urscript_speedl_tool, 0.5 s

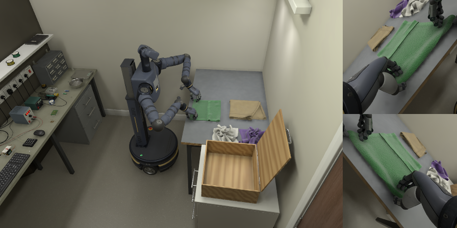R 76 1500 1618, 1 100 0, 99 -1 17, 26, tips 15 27 124, 21 67 125, 4 68 125, -13 67 121, -27 70 110. L 122 1499 1850, 1 100 -1, -86 1 51, 25, tips 15 -27 124, 21 -67 125, 4 -68 125, -13 -67 121, -27 -69 109. Base. Camera 1517, -4 67 74, 100 7 0

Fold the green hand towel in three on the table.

speedl(in_tool([0.000, 0.000, 0.000, 0.00, 0.00, 0.00]), a=5) # right
rq_move(244) # right
set_thumb([-0.002, 0.009, 0.000]) # right
set_index([0.000, -0.015, 0.000]) # right
set_middle([0.000, 0.001, 0.000]) # right
set_ring([0.000, -0.016, 0.000]) # right
set_little([0.000, -0.019, -0.001]) # right
speedl(in_tool([0.000, 0.000, 0.000, 0.00, 0.00, 0.00]), a=5) # left
rq_move(247) # left
set_thumb([0.001, -0.013, 0.000]) # left
set_index([0.000, 0.009, 0.001]) # left
set_middle([0.000, 0.000, 0.000]) # left
set_ring([0.000, 0.014, 0.000]) # left
set_little([0.000, 0.019, 0.000]) # left
set_base([0.000, 0.000, 0.000])
